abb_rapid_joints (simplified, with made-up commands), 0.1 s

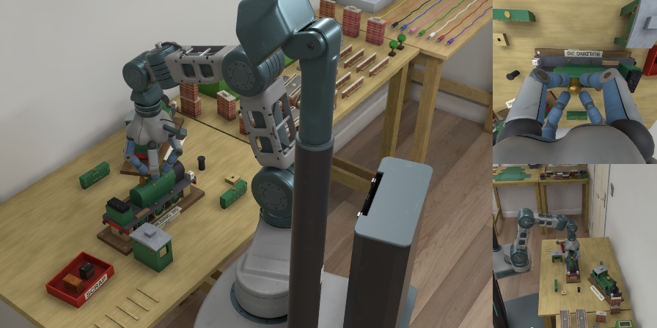R joints 81 -72 9 106 0 65 -40, 434 -219 139, 0 0 -100, 86 51 0, 31, tips 0 -25 158, 25 0 157, 0 25 158, -25 0 157. Torso joints 576. Base. Camera -258 888 1121, 30 -74 -60, -93 -37 -1
MoveAbsJ [81.1,-72.0,9.4,106.0,-0.2,64.6,-39.6], v10, fine, tool0;
g_MoveTo 31.1;
Set_thumb [0.0,-25.1,157.6];
Set_index [24.9,0.0,157.3];
Set_middle [0.0,25.0,157.7];
Set_ring [-25.4,0.0,157.3];
Set_torso [576.4];
Set_base [0.0,0.0,0.0];

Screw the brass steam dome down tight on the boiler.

MoveAbsJ [81.6,-72.5,9.7,105.6,-0.3,64.7,-69.0], v20, fine, tool0;
Set_index [25.1,0.0,157.2];
Set_middle [0.0,25.1,157.7];
Set_ring [-25.3,0.0,157.3];
Set_base [-0.1,0.0,0.0];
